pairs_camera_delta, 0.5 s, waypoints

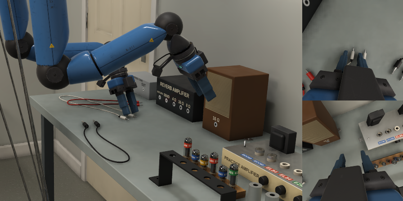R 153 -22 1419, 48 78 40, 34 26 -90, 50. L -74 36 1797, 31 95 -5, -66 17 -73, 32. Base. Camera 1392, 4 -96 -26

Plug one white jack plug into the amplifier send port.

R: position x=+0 y=+0 z=+0 | L: position x=+0 y=+5 z=+2 rotation rx=+0.1 ry=+0.0 rz=+0.0 grip=-32 | base forward=+0 left=+0 turn_left=+0.0
